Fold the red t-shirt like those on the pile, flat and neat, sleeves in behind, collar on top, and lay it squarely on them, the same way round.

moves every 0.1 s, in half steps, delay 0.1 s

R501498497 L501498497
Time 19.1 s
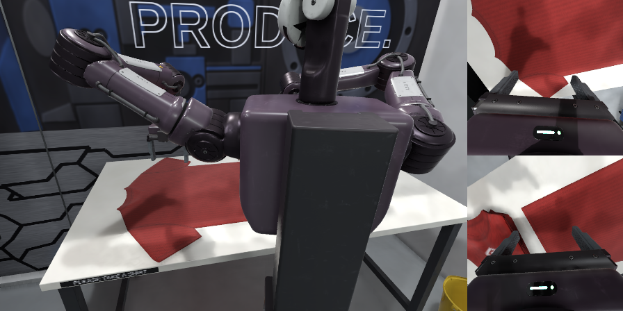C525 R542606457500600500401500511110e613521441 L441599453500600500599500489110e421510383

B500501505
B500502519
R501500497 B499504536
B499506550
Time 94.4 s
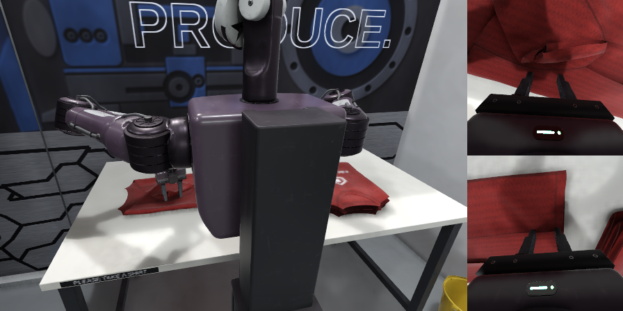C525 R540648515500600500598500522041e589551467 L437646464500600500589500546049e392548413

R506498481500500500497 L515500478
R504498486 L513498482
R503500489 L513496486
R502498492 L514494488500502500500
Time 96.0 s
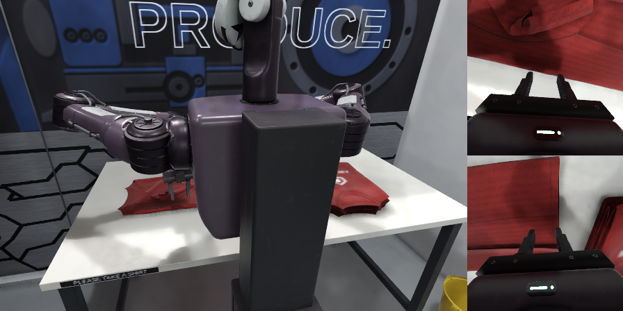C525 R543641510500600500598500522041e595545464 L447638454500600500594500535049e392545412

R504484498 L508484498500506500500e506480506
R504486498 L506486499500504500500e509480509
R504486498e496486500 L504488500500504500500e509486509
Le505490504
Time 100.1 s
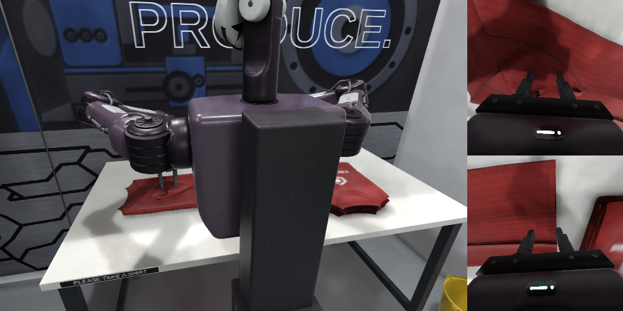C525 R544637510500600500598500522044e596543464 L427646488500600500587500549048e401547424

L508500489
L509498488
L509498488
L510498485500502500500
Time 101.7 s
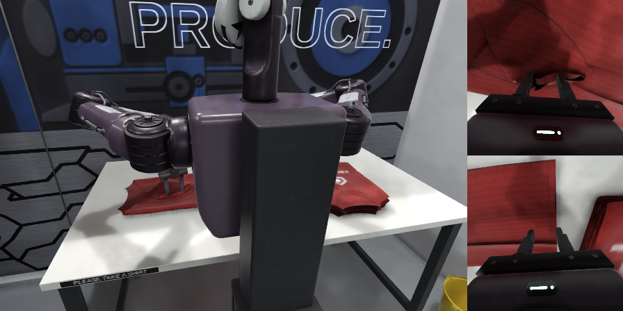C525 R544637510500600500598500522044e596542464 L436647476500600500589500546048e398546420

L515498478
L515498478500502500500
L515500478500504500500
L516500480
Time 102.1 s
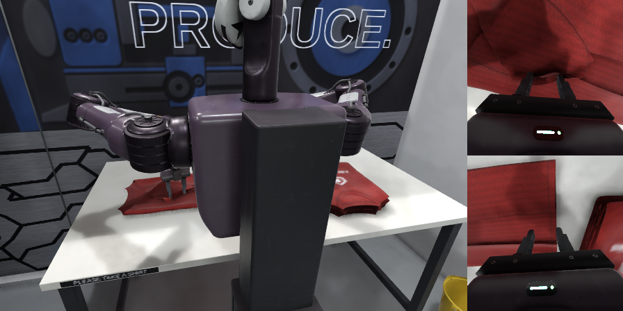C525 R544637510500600500598500522044e596542464 L440647472500600500590500544048e397546419

L515500481500502500500
L515500481500504500500
L515500481500504500500
L515500481500504500500
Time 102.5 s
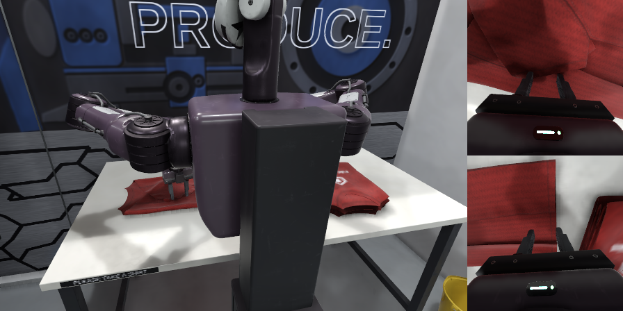C525 R544637510500600500598500522044e596542464 L443647468500600500591500542048e397547419

L514498483500504500500
L513498486500504500500
L514498488500504500500e506494506
L514498488500504500500
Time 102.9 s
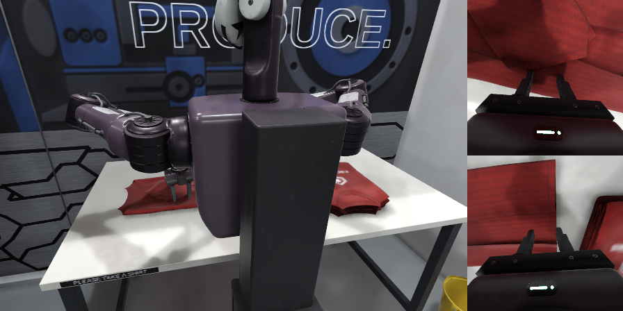C525 R544637510500600500598500522044e596542464 L446647465500600500592500539048e397547419

L512494489500504500500
L512492489500506500500
L512492489500506500500
L513490491500504500500
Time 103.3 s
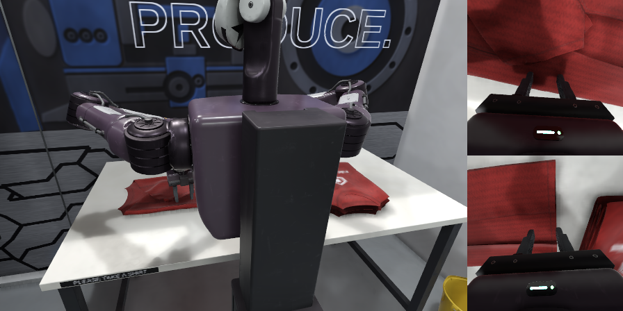C525 R544637510500600500598500522044e596543464 L449646462500600500593500536048e397546419

L511488492500504500500
L510488493500506500500
L509488491500506500500
L511486492500504500500
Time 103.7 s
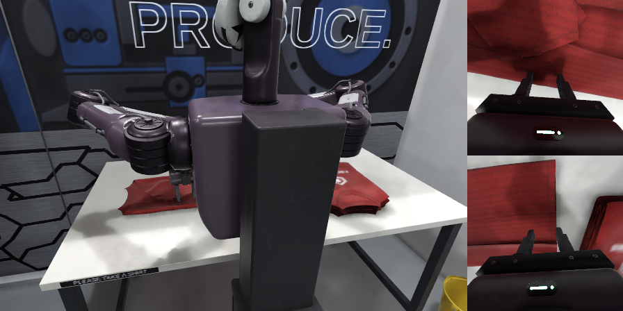C525 R544637510500600500598500522044e596543464 L451644461500600500595500532048e398545420

L510486493500504500500
L510486493500504500500
L509486495500504500500
L509484495500506500500
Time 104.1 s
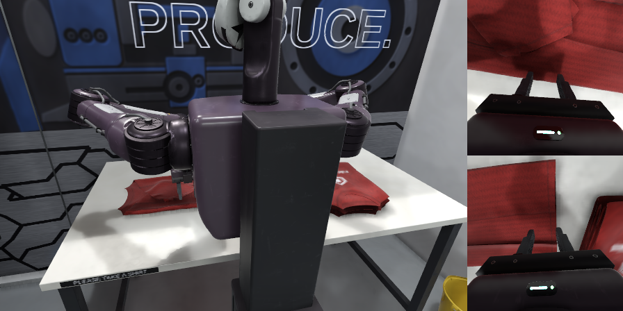C525 R544637510500600500598500522044e596543464 L453641460500600500596500529048e398544420

L509484495
L507486496500504500500
L507488496500504500500
L507488496500504500500
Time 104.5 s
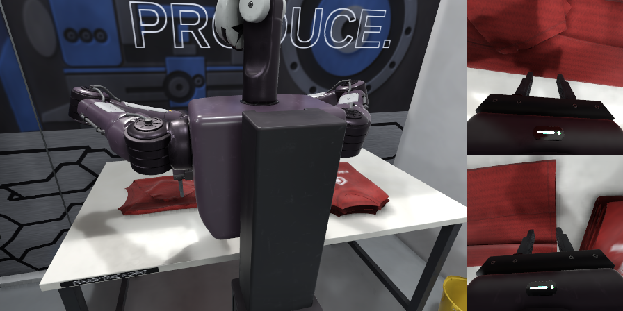C525 R544637510500600500598500522044e596543464 L455638459500600500597500526048e399542420

L505488497500504500500
L505488497500504500500
L505490497
L504494498500502500500
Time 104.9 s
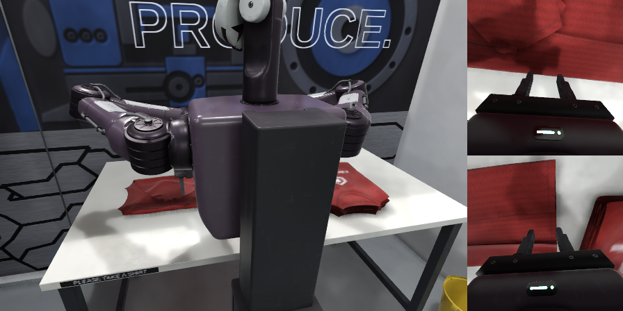C525 R544637510500600500598500522044e596543464 L456636459500600500597500523048e399541421

hold
L499498498
hold
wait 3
B500499501
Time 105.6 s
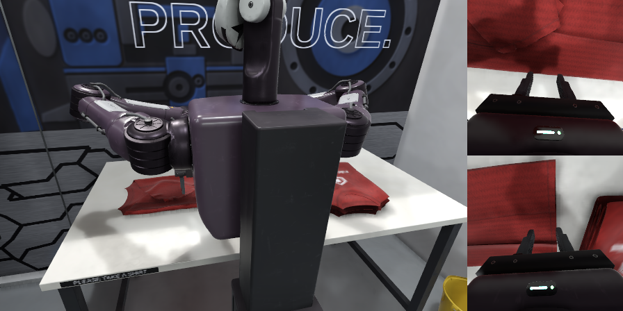C525 R544637510500600500598500522044e596543464 L457635459500600500598500522048e399541421

R500498496
B500498502
R500498496500502500500 B500497503
R499498494 B500495504
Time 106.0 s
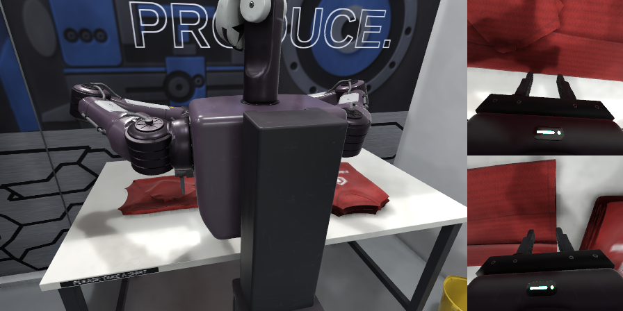C525 R544637510500600500598500522044e596543464 L457635459500600500598500522048e399541420

R501500493500502500500 B500495504
R501500493 B500494505
R501498493500502500500 B500494506
R498498492500504500500 B500493507
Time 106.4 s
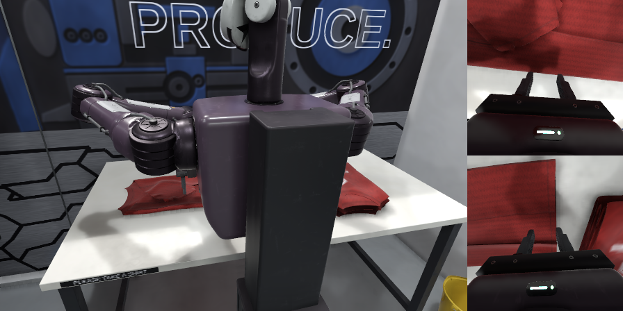C525 R544637510500600500598500522044e598543465 L458635458500600500597500524048e401541419

R498498492 B500492507
R500498491500502500500 B500491507
R501498490500504500500 B500491508
R499498489500504500500 B500491509
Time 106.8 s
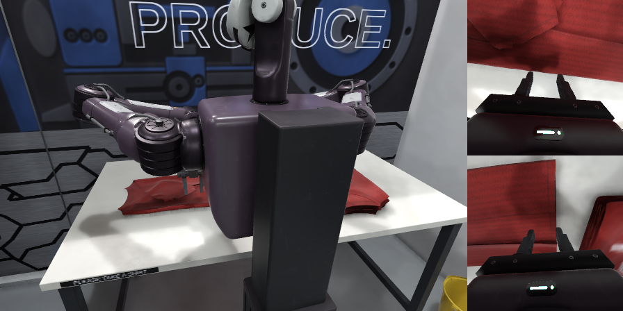C525 R544637510500600499598500522044e599543468 L460635458500600500597500526048e403541418

R498500488500504500500 B500490510
R498500488500504500500 B500489510
R499498489500504500500 B501488511
R501498488503504501500 B501487511
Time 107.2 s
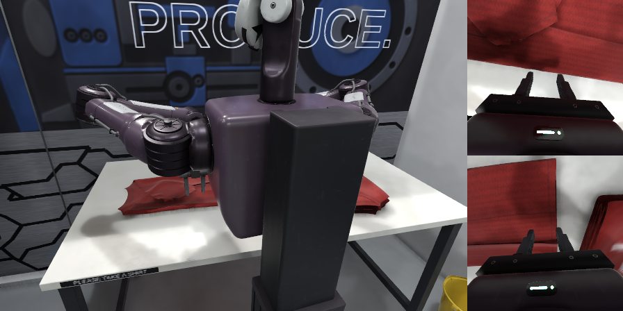C525 R544637510500600499598500522044e601543471 L461635457500600500596500529048e406541415

R500498487503506501500 B500487512
R500498487500506500500 B500487512
R497498486500504500500 B500486513
R497498486500504500500 B500486513
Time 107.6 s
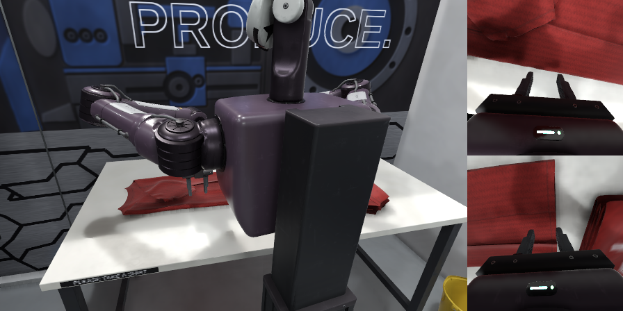C525 R544637510500600500598500521044e605544475 L464635457500600500595500532048e410541413

R499500485500506500500 B500485513
R499498485500506500500 B501485514
R499498485500506500500 B501484514
R500498487500506500500 B500484514
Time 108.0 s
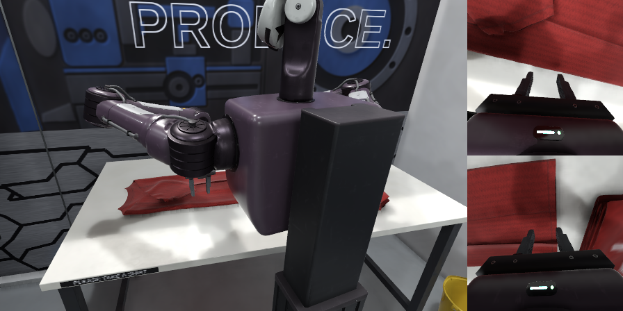C525 R544637510500600500598500522044e607544480 L466635456500600500593500536048e414541410

R499500485500506500500 B500484515
R499498482500506500500 B500484515
R498498483500506500500 B500483515
R499498485500506500500 B501483515
